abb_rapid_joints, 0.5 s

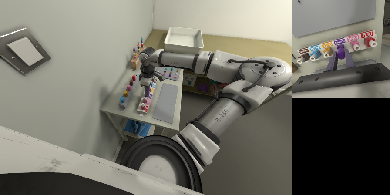R joints 44 111 -92 119 -72 79 165, 642 124 83, 0 0 -100, -100 3 0, 23. Torso joints 539. Camera 242 20 543, 59 16 -79, 27 -96 0
MoveAbsJ [43.5,111.0,-91.7,119.0,-72.3,78.5,165.1], vmax, fine, tool0;
g_MoveTo 23.1;
Set_torso [539.2];

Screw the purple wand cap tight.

MoveAbsJ [43.6,110.8,-91.8,119.1,-72.6,78.5,163.8], vmax, fine, tool0;
g_MoveTo 38.1;
